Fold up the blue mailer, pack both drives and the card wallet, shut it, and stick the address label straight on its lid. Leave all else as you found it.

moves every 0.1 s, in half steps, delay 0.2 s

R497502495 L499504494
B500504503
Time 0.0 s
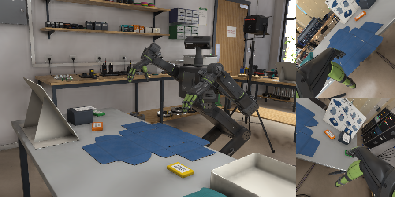C511 R487553638500600500407500462096t515488623i521606624m504606625r487607622l472604602e498517717 L559577554501600499592500539096t515512623i521394624m504394625r487393622l472396602e633580574

L497500499 B500511506
B500521509
B500529511
B502537511
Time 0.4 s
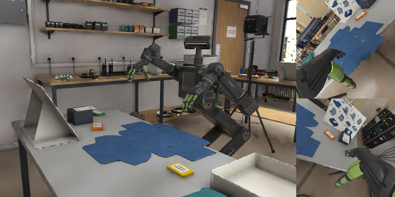C511 R487552636500600499408499461096t515488623i521606624m504606625r487607622l472604602e498517716 L561576553501600498592500540096t515512623i521394624m504394625r487393622l472396602e634580573

B504543512
B504548516
B502552520
B500554522
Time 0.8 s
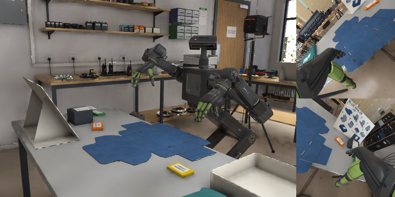C511 R496555608500600502410501457096t515488623i521606624m504606625r487607622l472604602e503517698 L572580529501600501590498544096t515512623i521394624m504394625r487393622l472396602e645581560

B500557523
B501560523
R500504496 B502560522
B503560520
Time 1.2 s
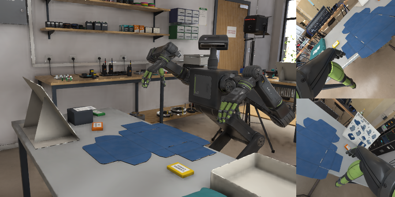C511 R512553584500600499413500452096t515488623i521606624m504606625r487607622l472604602e511516673 L594577510501600499587500550096t515512623i521394624m504394625r487393622l472396602e663581541

B502559517
B501554520
B499548520
B501534514
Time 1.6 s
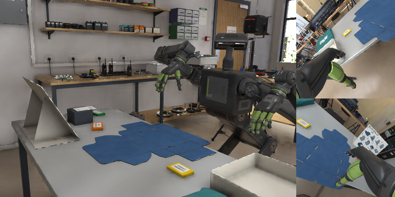C511 R533552552498600501416499446096t515488623i521606624m504606625r487607622l472604602e519515649 L618578484499600500583500555096t515512623i521394624m504394625r487393622l472396602e681580522

B503524510
B503519508
B501512506
hold
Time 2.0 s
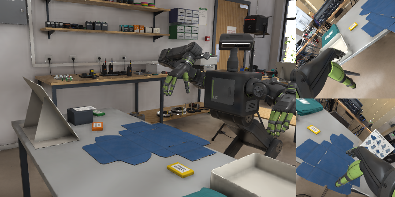C511 R538554538501600500418501443096t515488623i521606624m504606625r488607622l472604602e530516626 L627577473502600499581499558096t515512623i521394624m504394625r487393622l472396602e696579510

hold
hold
R501500497
hold
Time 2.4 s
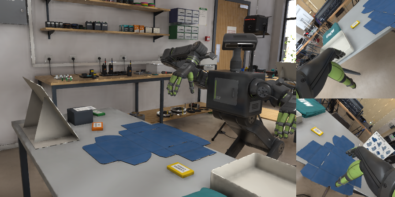C511 R541553537500600500418500442096t515488623i521606624m504606625r487607622l472604602e532516622 L630577472501600499581500559096t515512623i521394624m504394625r487393622l472396602e699580508

hold
hold
hold
hold
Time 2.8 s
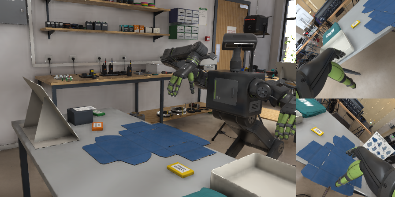C511 R541553536500600500418500442096t515488623i521606624m504606625r487607622l472604602e532516621 L631577471501600500581500559096t515512623i521394624m504394625r487393622l472396602e698580508

hold
hold
R503500501498500497500
R508502498494500490500
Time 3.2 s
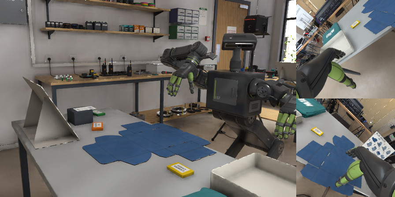C511 R541553536500600500418500442096t515488623i521606624m504606625r487607622l472604602e532516622 L630577471501600499581500559096t515512623i521394624m504394625r487393622l472396602e698580508

R517506493492502482500
R525510491490504474500e492510502
R531508487485504465500e490512506
R539504484480506456500e484520509
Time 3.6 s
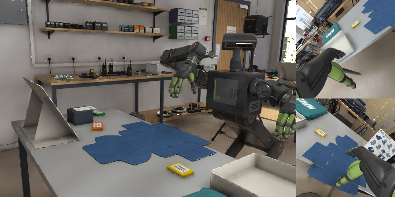C511 R544555535510599495418506443096t515488623i521606624m504606625r488607622l472604602e531518622 L630577471501600499581500559096t515512623i521394624m504394625r487393622l472396602e698580508

R548500484478510446500e480528509
R553494484478514437500e478532510
R555482483479516427500e477534513
R556468484480520417500e477538516
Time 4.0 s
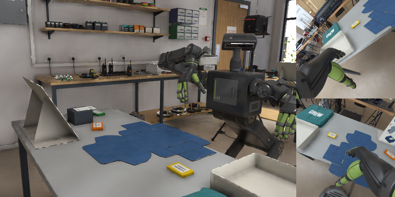C511 R555555530543588479420526446096t515488623i521606624m504606625r488607622l472604602e528522624 L631577471501600499581500559096t515512623i521394624m504394625r487393622l472396602e698580508

R553450488482524409500e474544519
R547436494485526398500e473548522
R534422499492528389500e475546526
R516412504501526382500e478546526
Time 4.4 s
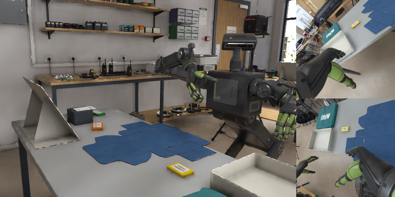C511 R569545525581541458442565451096t515488623i521606624m504606625r487607622l472604602e522530627 L630577471501600499581500559096t515512623i521394624m504394625r487393622l472396602e698580508

R500406512508524378500e479548528
R484410516514522376500e482544529
R472418520520516378500e485538530
R460430523526510377500e486540529
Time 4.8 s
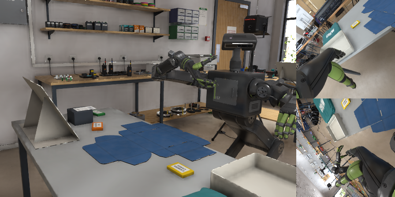C511 R571524525573468440506591458096t515488623i521606624m504606625r487607622l472604602e517540633 L630577471501600499581500559096t515512623i521394624m504394625r487393622l472396602e698580508

R447440524531508376500e489534529
R436454521533506377500e490532531
R426468519533504377500e492530530
R413480522533504377500
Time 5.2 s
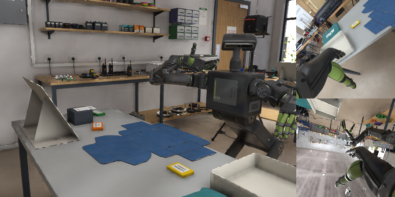C511 R559509528517437424577557470096t515488623i521606624m504606625r487607622l472604602e514547641 L630578471501600499581500559096t515512623i521394624m504394625r487393622l472396602e698581508

R398498524533510377500
R390508529531516381500
R389522536529520389500
R391534544526526400500
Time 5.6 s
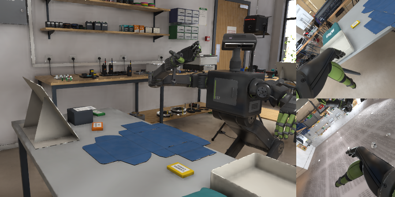C511 R536507533462469413592478468096t515488623i521606624m504606625r487607622l472604602e513552649 L630577471501600499581500559096t515512623i521394624m504394625r487393622l472396602e698580508

R396542553524532410500
R406548561522534418500
R421552568521536424500
R433556576521536428500
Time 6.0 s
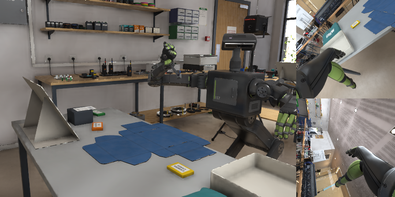C511 R512518543440522423546431444096t515488623i521606624m504606625r487607622l472604602e512553660 L630577471501600499581500559096t515512623i521394624m504394625r487393622l472396602e698581508

R446558579520536435500
R457560582519536441500
R470558584519534445500
R482556584520534450500
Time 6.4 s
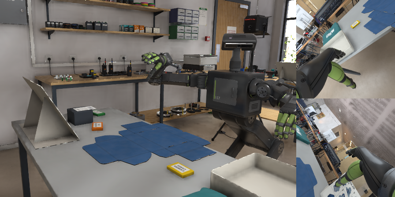C511 R499533561445563446490431429096t515488623i521606624m504606625r487607622l472604602e513551671 L631577471501600499581500559096t515512623i521394624m504394625r487393622l472396602e698581508

R491550581520532454500
R497546580518530460500
R502542575517528465500
R505536569516524468500e506500519
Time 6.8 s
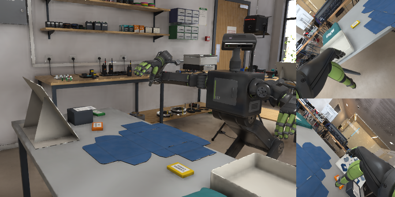C511 R497546580463587468449452429096t515488623i521606624m504606625r487607622l472604602e515550680 L631577471501600499581500559096t515512623i521394624m504394625r487393622l472396602e698581508

R508530562516522472500e505500518
R510526554515520478500e504500516
R511520547512516481500
R509512539510512485500
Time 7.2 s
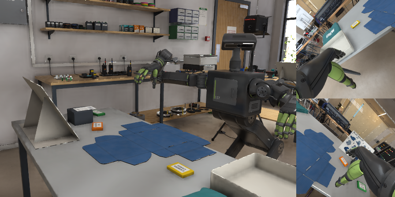C511 R499554595479596484428473436096t515488623i521606624m504606625r487607622l472604602e517550685 L630577472501600499581500559096t515512623i521394624m504394625r487393622l472396602e698581508

R505510529507510489500
R505506520505506493500
R502502511
R500500504
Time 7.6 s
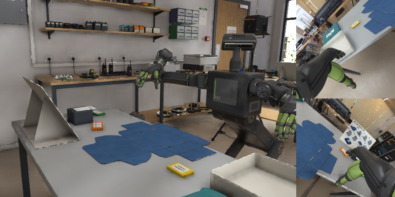C511 R502557603488599491420485442096t515488623i521606624m504606625r487607622l472604602e518550688 L631577472501600499581500559096t515512623i521394624m504394625r487393622l472396602e698581508

hold
hold
R487520485501502497500 L457508509
R476540470504500495500 L413520518502500499500
R472548463506500494500 L396524520
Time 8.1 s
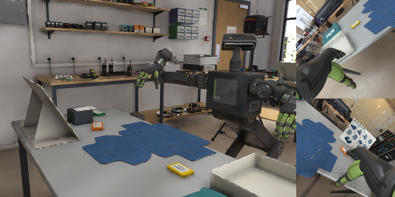C511 R502557604489599492420486442096t515488623i521606624m504606625r487607622l472604602e518550689 L631577472501600499581500559096t515512623i521394624m504394625r487393622l472396602e698581508

R473546465503500494500 L397524522502500499500
R475542468501500495500 L407522519502498499500
R477540472502500496500 L418520517503498501500e466322489
R477540472502500496500 L413520518503498501500e431358489
